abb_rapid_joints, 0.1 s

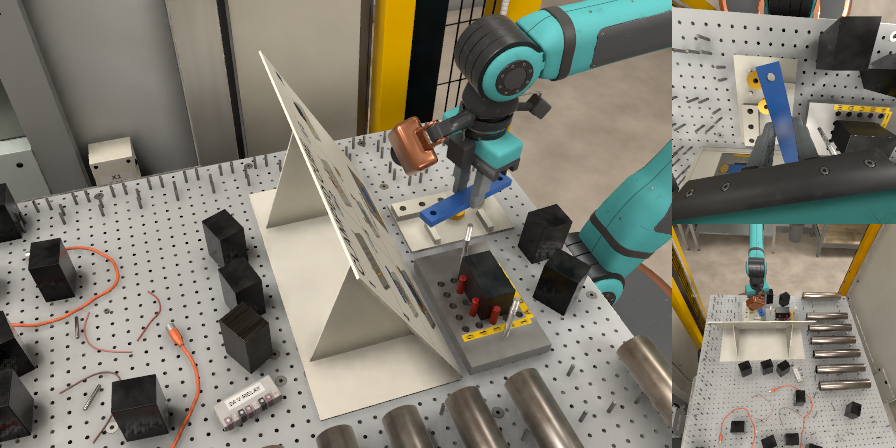R joints 16 -32 127 0 85 -17, 322 -76 90, 0 0 -100, -1 100 0, 26. Base. Camera 857 377 726, -38 -58 -72, -83 55 0
MoveAbsJ [16.2,-32.2,127.3,-0.1,84.8,-17.1], vmax, fine, tool0;
g_MoveTo 25.5;
Set_base [0.0,0.0,0.0];

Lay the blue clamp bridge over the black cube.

MoveAbsJ [15.3,-32.0,124.3,0.2,87.8,-28.7], vmax, fine, tool0;
g_MoveTo 0.9;
Set_base [0.0,-0.1,0.0];
